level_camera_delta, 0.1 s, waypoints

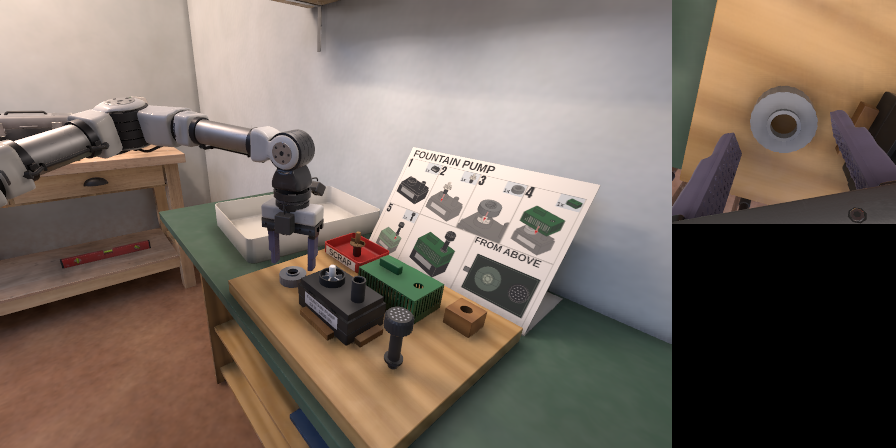R -75 331 578, 0 100 1, 95 1 -31, 70. Base. Camera 1259, 2 39 92, 100 -4 0

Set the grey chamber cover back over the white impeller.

R500520500500501500500 B500500500
